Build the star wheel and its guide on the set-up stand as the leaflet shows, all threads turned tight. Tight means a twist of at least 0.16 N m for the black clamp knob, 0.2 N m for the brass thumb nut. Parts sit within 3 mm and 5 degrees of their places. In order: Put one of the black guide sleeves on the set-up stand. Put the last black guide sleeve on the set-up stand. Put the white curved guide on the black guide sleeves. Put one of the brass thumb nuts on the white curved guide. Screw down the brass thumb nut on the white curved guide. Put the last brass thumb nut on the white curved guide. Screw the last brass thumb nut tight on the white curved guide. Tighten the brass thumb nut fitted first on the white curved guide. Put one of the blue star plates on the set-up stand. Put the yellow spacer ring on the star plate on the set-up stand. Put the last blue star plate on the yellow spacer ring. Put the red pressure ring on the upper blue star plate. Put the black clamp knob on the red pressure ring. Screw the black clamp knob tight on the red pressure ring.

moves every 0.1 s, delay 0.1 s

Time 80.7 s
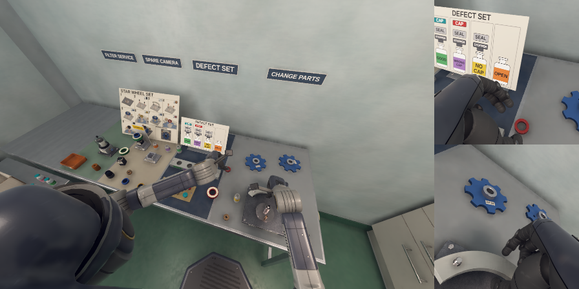C547 R559659328499600509536492593023t516520624i517572626m506544567r490543559l478540553e556634224 L508644356552583521536500407039t515480624i524426625m506426625r490460566l479461560e418616293

R500499499m500500505r500497504l500501504
Rr500498504l501499504
Rr500499504l501499504
Rm500500501
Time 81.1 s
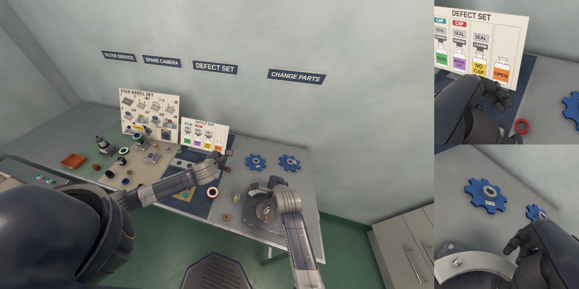C547 R559659328499600509536492593024t515520624i516573626m506544573r490540564l478539558e556634224 L508644356552583521536500407039t515480624i524426625m506426625r490460566l479461560e418616293

hold
Rr500500501
R500493499 L500493499
R500481499 L499483499
R507471502502495496500 L489473498501496503500
R520466508505486490500 L473467497503490507500e496492508
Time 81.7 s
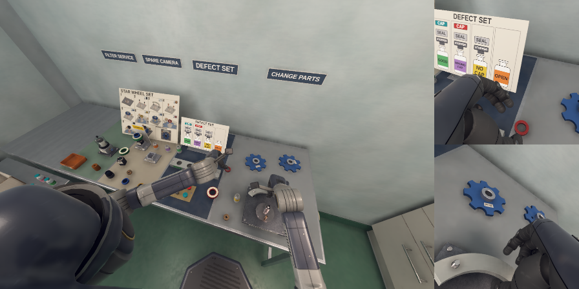C547 R559655328499600509536492593024t515520624i516573626m506544574r490540566l479539559e558634225 L507640356552583521537500407039t515480624i524426625m506426625r490460566l479461560e418615294

R533471513506479484500e517498508 L456474497504485511500e491493503
R541481517508474480500e518498505 L444491497505481513500e488496493
R546488520506471478500e525496507 L439503497506479515500e486498487
R550489521502471475500e539490514 L437507498506478516500e486498486
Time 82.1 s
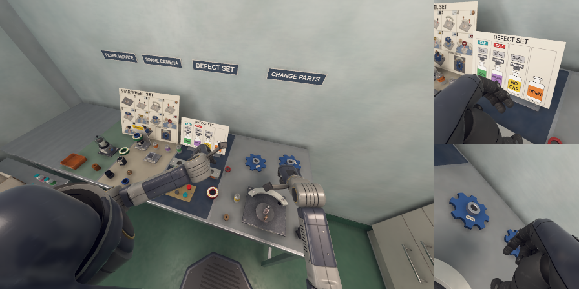C547 R573644334516597519505480598024t515520624i516573626m506544574r490540566l479539559e564633229 L489631356535587534554511417039t515480624i524426625m506426625r490460566l479461560e414613294

R551491522497473474500 L436509498504478515500e486496486
R549494523492476474500 L436510499503478513500e484495485
R539500518492482479500 L435509499501480510500e483494483
R522512510496490487500 L434508499498481508500e483494481
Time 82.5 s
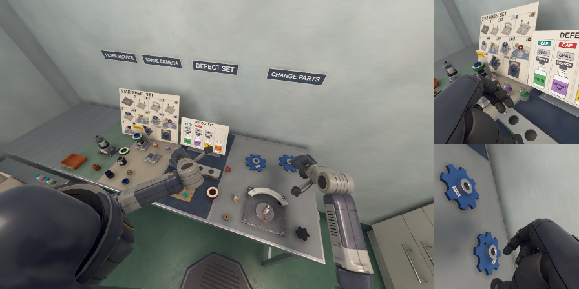C547 R595640345541587527460491591024t515520624i516573626m506544574r490540566l479539559e585626237 L461635356503588547573530439039t515480624i524426625m506426625r490460566l479461560e407611288

R508515503499495494500 L434508499496482505500e484494480
L434508499494483502500e485493480
R499501498 L433508500492484500500e486492480
L434508501490485497500e488492482
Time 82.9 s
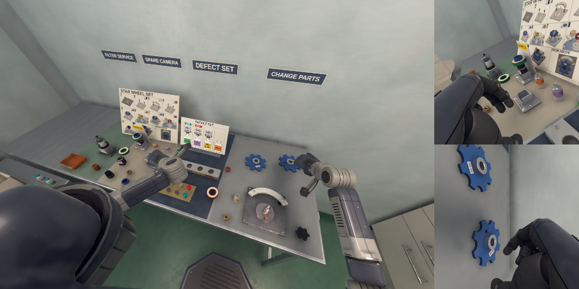C547 R602644347549583528450500587024t515520624i516573626m506544574r490540566l479539559e589623238 L432638356484590540585533458039t515480624i524426625m506426625r490460566l479461560e400608278

L434507501489486494500e489491486
L434507501488487491500e489489491
L434508501487487490500e490488498
L434511501487487490500e492488505
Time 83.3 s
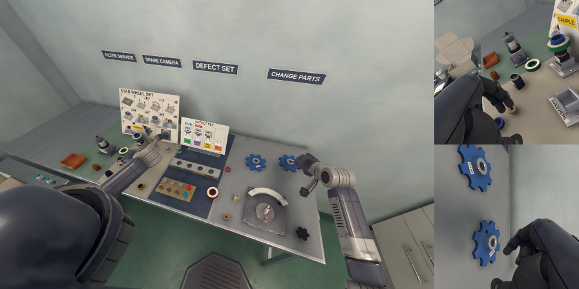C547 R602644347549583528450500587024t515520624i516573626m506544574r490540566l479539559e589623238 L402643356486597520594519473039t515480624i524426625m506426625r490460566l479461560e394604271

L443519501489489491500e496491509
L458530501492492494500e501498509
L475535500495495497500e505504508
R501500499 L490530499e506507505
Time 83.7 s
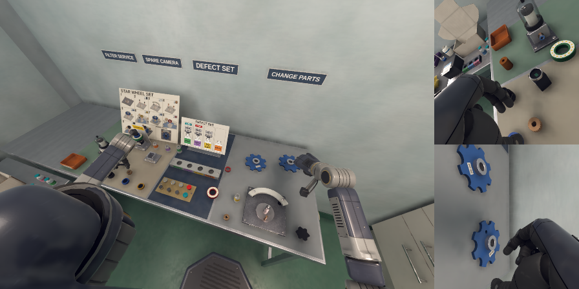C547 R602644347549582528450500587024t515520624i516573626m506544574r490540566l479539559e589623238 L379652356498600502599503487039t515480624i524426625m506426625r490460566l479461560e393601274

L499519498e505506502
L501507498
hold
hold
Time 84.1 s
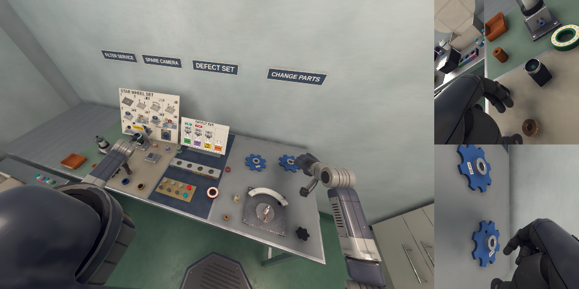C547 R602644347549583528450500587024t515520624i516573626m506544574r490540566l479539559e589623238 L375661356498600500599502489039t515480624i524426625m506426625r490460566l479461560e394603274

hold
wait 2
L503499499
hold
hold
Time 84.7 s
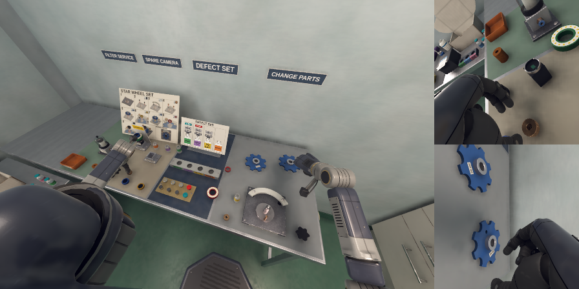C547 R602644347549583528450500587024t515520624i516573626m506544574r490540566l479539559e589623238 L376661356498600500599502489039t515480624i524426625m506426625r490460566l479461560e394603274

hold
L505502504500499500500
L509506508
L509511507
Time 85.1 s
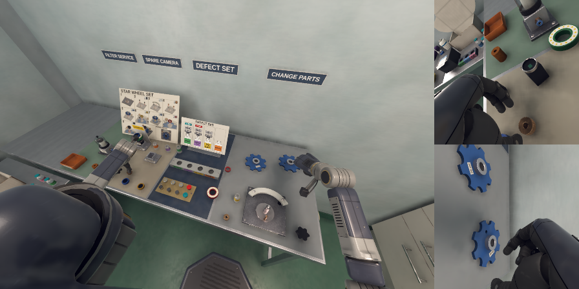C547 R602644347549582528450500587024t515520624i516573626m506544574r490540566l479539559e589623238 L378662358498600500599502490039t515480624i524426625m506426625r490460566l479461560e395603276

L506513504
L503512502
L501508500
L500504498
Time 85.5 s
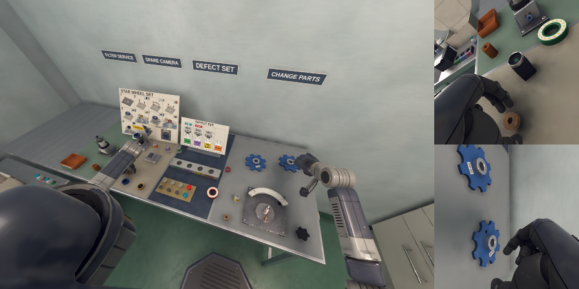C547 R602644347549583528450500587024t515520624i516573626m506544574r490540566l479539559e589623238 L380667360498600500599502490039t515480624i524426625m506426625r490460566l479461560e397605279

hold
hold
Lt500495500i500504500m500504500
Lt500489500i500511500m500511500
Lt500494499i500502500m500502500r500500499
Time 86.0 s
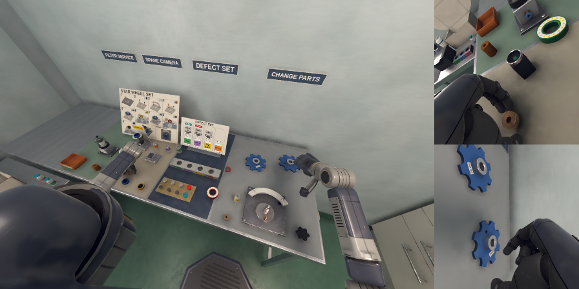C547 R602644347549583528450500587024t515520624i516573626m506544574r490540566l479539559e589623238 L379668360498600500599502490038t515480624i524427625m506427625r490460566l479461560e398605279

Lt500498500i500502500m500502500r499500500
Lt500499500i500501500m500501500r499500500
Lt500493499i499506499m500506499r500500499l500500499
Lt500498500i500503500m500503500r501500500l501500500
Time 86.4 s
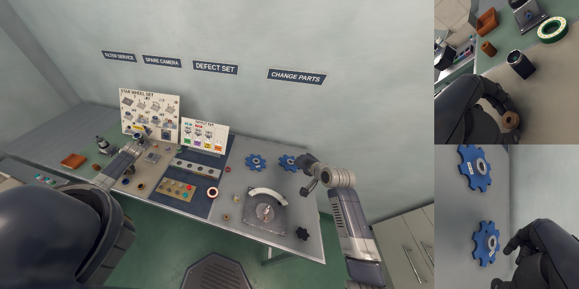C547 R602644347549583528450500587024t515520624i516573626m506544574r490540566l479539559e589623238 L379668360498600500599502490026t515473624i524432625m506432625r490460566l479461560e398605279

Lt500497500m500501500l501500500
Lt501492498i500504499m500503499r500500498l500500499
Lt502485496i499507498m500506498r500500497l500500497
Lt501485495i499508498m499507497
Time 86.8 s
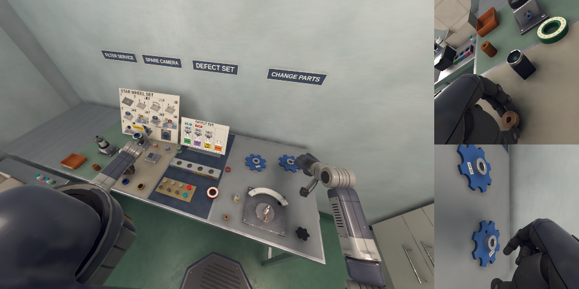C547 R602644347549583528450500587024t515520624i516573626m506544574r490540566l479539559e589623238 L379668360498600500599502490020t515470624i524435625m506435625r491460565l479461559e398605279

Lt501485495i499509497m499508497r500500497l501499497
Lr500500497
Lt501486496l501499498
Lr500500497l500500498
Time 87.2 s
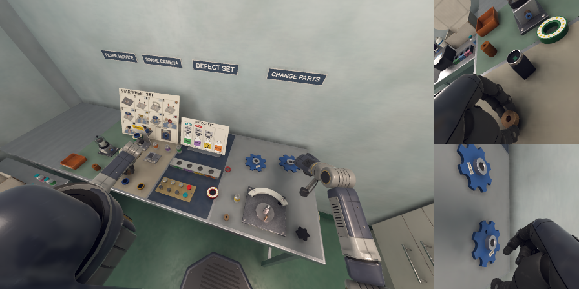C547 R602644347549583528450500587024t515520624i516573626m506544574r490540566l479539559e589623238 L379668360498600500599502490017t515468624i524436625m506436625r491460561l479460555e398605279

hold
Li498508498r499499497l500500498
hold
hold
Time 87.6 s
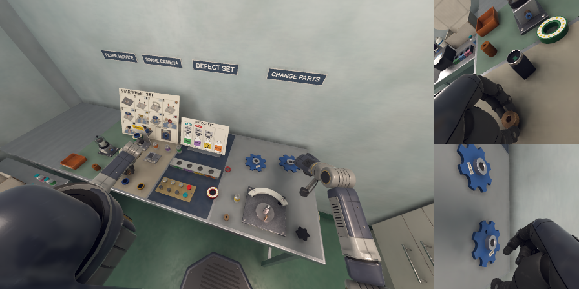C547 R602644347549583528450500587024t515520624i516573626m506544574r490540566l479539559e589623238 L379668360498600500599502490017t515469624i524436625m506437624r490460559l479460553e398605279

L501486499r500499499l500499499e495494501
L504473498500502500500e492491499
L515462496500507500500e490490494
L529458494500513500500r500499499l500499499e490491490
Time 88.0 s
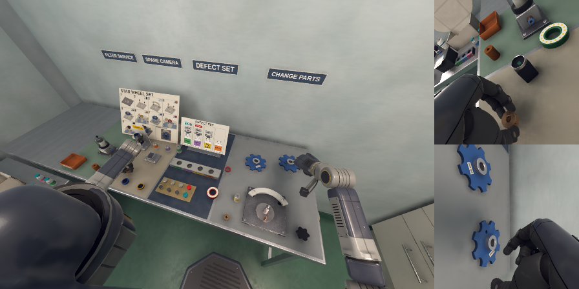C547 R602644347549583528450500587024t515520624i516573626m506544574r490540566l479539559e589623238 L380662359498600500599502489017t515468624i524436625m506437624r490459557l478459552e396603278

L545467490500520500500e493495487
L556480489500525500500e497500486
L561489488500528499500e499502489
L562493488500529499500e499500493
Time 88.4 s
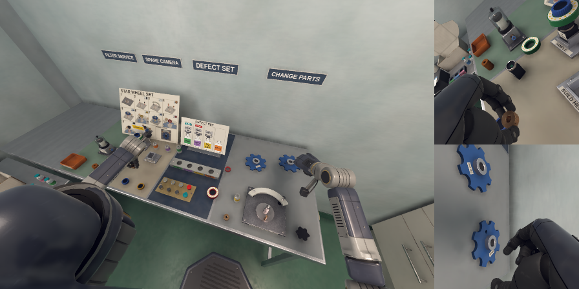C547 R602644347549582528450500587024t515520624i516573626m506544574r490540566l479539559e589623238 L398649357498600501592502462017t515468624i524436625m505437624r490458556l478458551e393601273

L562494488499529500500e499499498
L561494488500528500500e500498504
L561494488500528500500e500497508
L561493489500528499500e501497513
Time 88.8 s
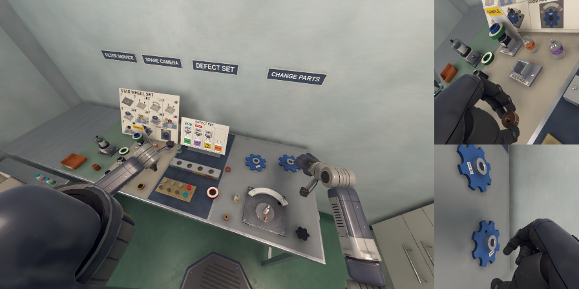C547 R602644347549583528450500587024t515520624i516573626m506544574r490540566l479539559e589623238 L425646352498600502568502426017t515468624i524436625m506437624r490458556l478458551e392601271

L562493489500529499500t500485495m501506498r499499500e502496519
L562493488500529499500e504497523
L561493488500528500500e508498527
L561493488500528500500e511499531
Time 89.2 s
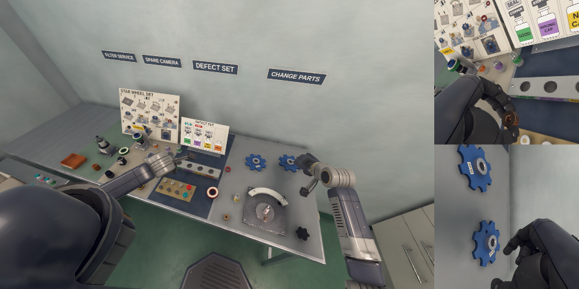C547 R602644347549583528450500587024t515520624i516573626m506544574r490540566l479539559e589623238 L452643347499600502530502405018t515468624i524436625m506436625r490457556l478458551e393599279

L561494488500528499500e515499533
L561493488500528499500e518498536
L561493489500528500500e522497538
L561493489500529500500e526496538
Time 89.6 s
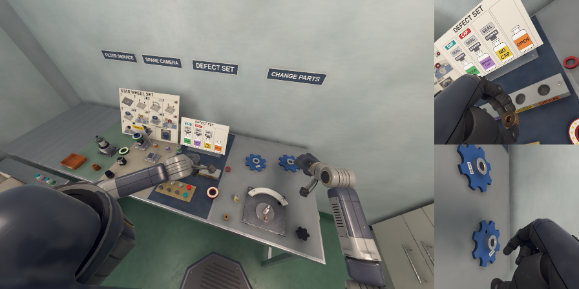C547 R602644347549583528450500587024t515520624i516573626m506544574r490540566l479539559e589623238 L478641342500600502488502401018t515468624i524436625m507436625r489457556l478458551e399599293

L560493488500528499500e529495537
L560494488500528499500e532493536
L561494488500528499500e536490536
L561493489500528499500e539488534
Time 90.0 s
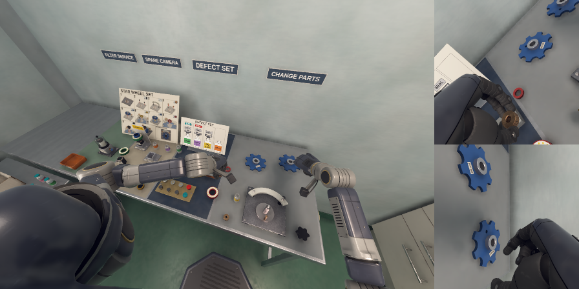C547 R602644347549583528450500587024t515520624i516573626m506544574r490540566l479539559e589623238 L505638337500600501448501415018t515468624i524436625m507436625r489457556l478458551e412596310

L561495489500528499500e542487530
L559499489500528499500e543488525
L549513491500523499500e537496515
L536526494501517499500e528504506
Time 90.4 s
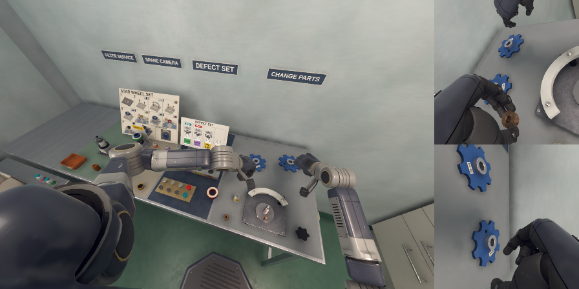C547 R602644347549583528450500587024t515520624i516573626m506544574r490540566l479539559e589623238 L532637332501600501417501445018t515468624i524436625m507436625r489457556l478458551e430591323

L518530496501509499500
L505526499500503499500
L499515500
L498505500
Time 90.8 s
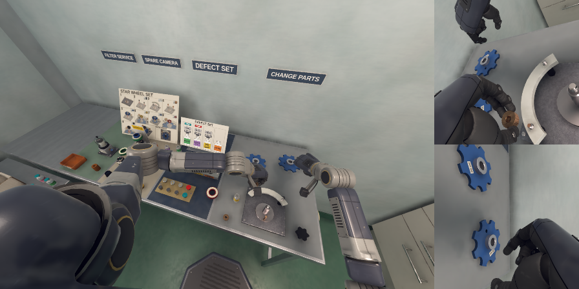C547 R601644347549583528450500587024t515520624i516573626m506544574r490540566l479539559e588623238 L542648330501600501409502459018t515468624i524436625m507436625r489457556l478458551e438594324

hold
hold
L499499500
hold
L498499497501500500500
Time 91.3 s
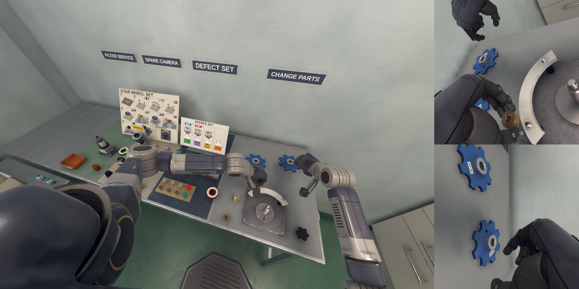C547 R602644347549583528450500587024t515520624i516573626m506544574r490540566l479539559e588623238 L542650330502600501409502459018t515468624i524436625m507436625r489457556l478458551e438595323

L498500491502500499500
L498501488502500499500
L498500489502500499500
L499501493
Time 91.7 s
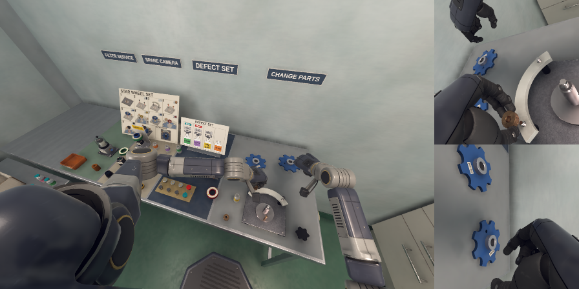C547 R602644347549583528450500587024t515520624i516573626m506544574r490540566l479539559e589623238 L541650327503600503409504459018t515468624i524436625m507436625r489457556l478458551e437597322

L499506497
L499509499
L499510499t502485495e501502499
L499507499500503500500e500498502
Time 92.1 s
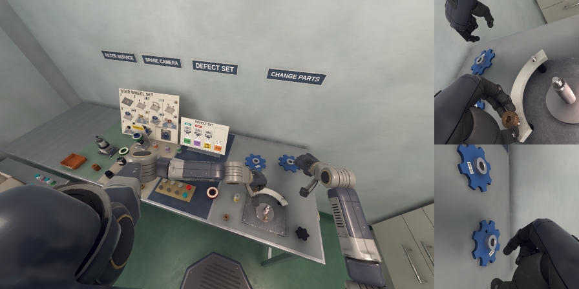C547 R602644347549583528450500587024t515520624i516573626m506544574r490540566l479539559e588623238 L541653326503600504409505459018t515468624i524436625m507436625r489457556l478458551e437599321

L500503499500507500500e499492505
L499501499500515500500
L499501499500524500500
L499501499500528500500
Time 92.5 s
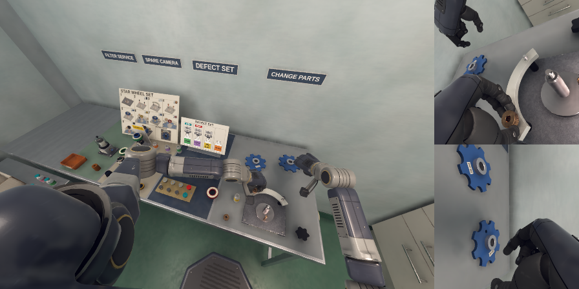C547 R602644347549583528450500587024t515520624i516573626m506544574r490540566l479539559e589623238 L541654326504600503403504475017t516468624i524436625m507436625r489457556l478458551e437595323

L499501499500529500500
L499501499500529500500
L499501499500529500500
L499501499500529500500t500486496i499509498
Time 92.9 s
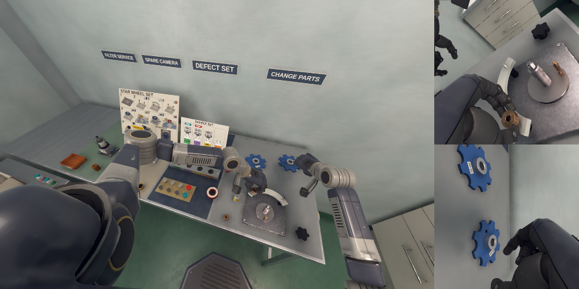C547 R602644347549583528450500587024t515520624i516573626m506544574r490540566l479539559e588623238 L541654327505600502402504517017t516468624i524435625m507436625r489457556l478458551e438584329

L500501498499523500500
L500501498499515500500
L499501498500508500500
hold
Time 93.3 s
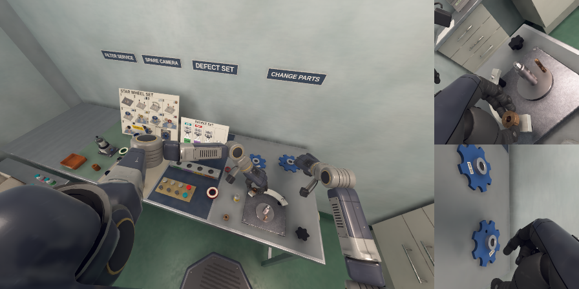C547 R602644347549583528450500587024t515520624i516573626m506544574r490540566l479539559e589623238 L542654327505600500411505545017t516469624i524436625m507437625r489457556l478458551e443587328

Lt499487496
Li499508497
L499501498500504501500t499485495i498509497
L499500499500524503500t500482494i498510497m499508497
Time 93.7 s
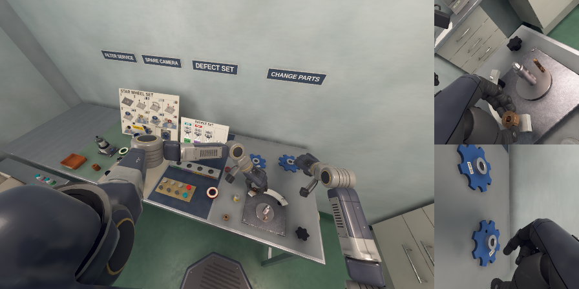C547 R602644347549583528450500587024t515520624i516573626m506544574r490540566l479539559e589623238 L541654327505600500411505546017t516468624i524436625m507436625r489457556l478458551e443588328

L500499499500545504500e549494505
L500499498500556503500t501482494m499509496
L500499498500559501500
L499499498500560500500e574486487
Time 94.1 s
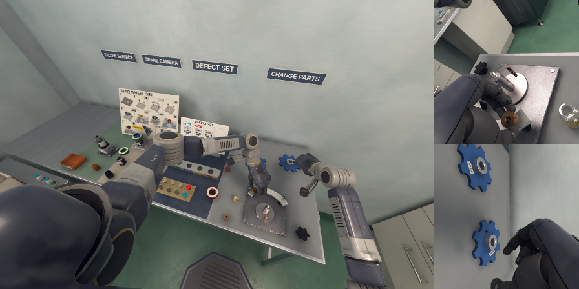C547 R601644347549583528450500587024t515520624i516573626m506544574r490540566l479539559e588623238 L541654327500600499459501591017t515468624i523436625m506437625r489457556l478458551e460585329

L498499498500557500500t501485495i499509497m500507497
L498498498500536500500t500494498i500503499m500503499
L498498498500510500500t500501500i500499500m500499500
L497499499501479500500t499501500i500497500m500497500e478502510
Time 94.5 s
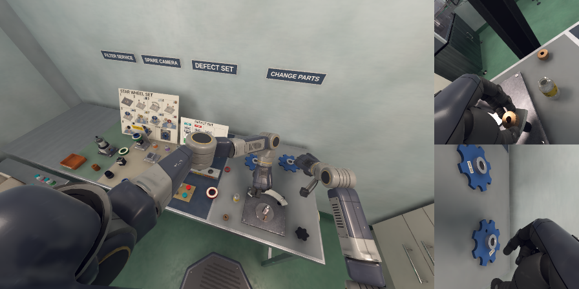C547 R601644347549583528450500587024t515520624i516573626m506544574r490540566l479539559e588623238 L541654327500600498522502598018t516470624i524436625m505437624r489457556l478458551e485581323

L497500499501454500500t499502500i500496500m500496500
L497500499501443500500t500502499i500496500m500495500e432513516
L498499499500441500500m500497500
L499499499500443499500t500503500r500501502l500501502e437509502
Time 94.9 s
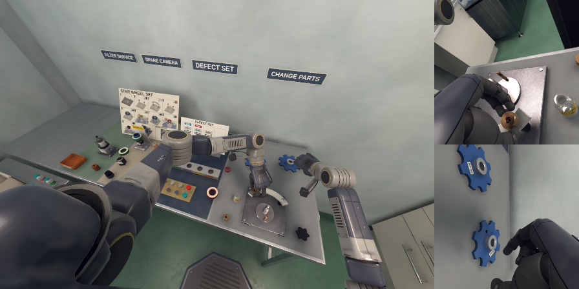C547 R601644347549583528450500587024t515520624i516573626m506544574r490540566l479539559e589623238 L541654326500600499458501591026t515472624i524432625m505432624r489457556l478458551e467584328

L499499499500445499500t500503501i500499500m500499501r501503504l500501503
L499499498500452499500m501499501r500502506l501502506e460494500
L500499499500462499500r500501503l501501504
L500499500500467499500t500501500r500500502l500500503
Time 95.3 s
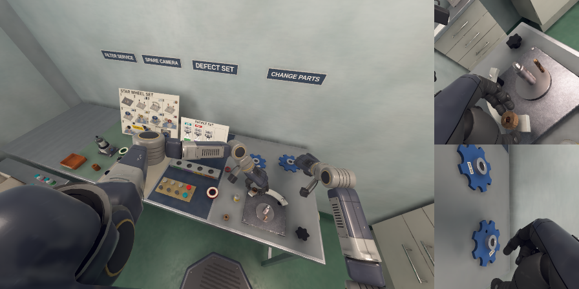C547 R602644347549583528450500587024t515520624i516573626m506544574r490540566l479539559e589623238 L541654326501600500407501537030t515476624i524431625m506431625r490460561l478460555e445585329

L499499499500469500500r500500502l500500502e490495500
L499499497500469500500r500501503e490516492
L500500497500468500500r500500502e492529487
L500499499500467499500r500500502l501500501
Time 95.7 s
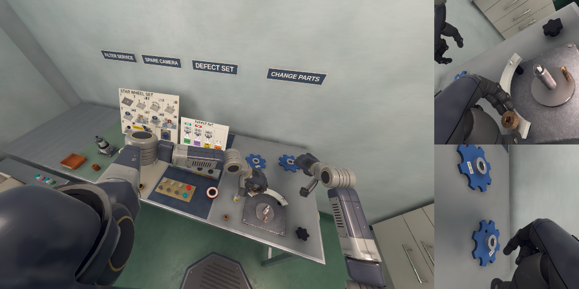C547 R602644347549583528450500587024t515520624i516573626m506544574r490540566l479539559e588623238 L541654326501600500400501491031t515476624i524430625m506431625r490460564l478460558e439585328

L500499500501466500500t500495500i500504500m500505500r500499502l501501502
L500500501501458500500
L500500501501449500500i500505500m500505500r500500501e527539479
L500499500501444500500t500496500i500505500m500505500
